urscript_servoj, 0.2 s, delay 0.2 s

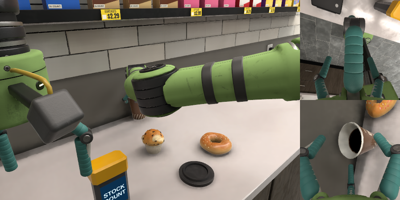R joints 77 8 92 66 100 30 32, 503 -723 120, 20 -79 -58, -91 7 -41, 102. L joints 107 2 -90 72 -74 95 -108, 473 -61 242, 0 0 -100, 0 -100 0, 102. Torso joints 761. Camera 311 92 406, 16 -92 -35, -99 -15 -6
servoj([1.3515, 0.1348, 1.6057, 1.1585, 1.7392, 0.5261, 0.5651]) # right
rq_move(0) # right
servoj([1.8666, 0.0271, -1.5707, 1.2607, -1.2912, 1.6662, -1.8930]) # left
rq_move(0) # left
set_torso([0.761])

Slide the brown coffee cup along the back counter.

servoj([1.2304, 0.3378, 1.5481, 0.7851, 1.5758, 0.5122, 0.9204]) # right
servoj([1.8665, 0.0259, -1.5710, 1.2589, -1.2911, 1.6669, -1.8936]) # left
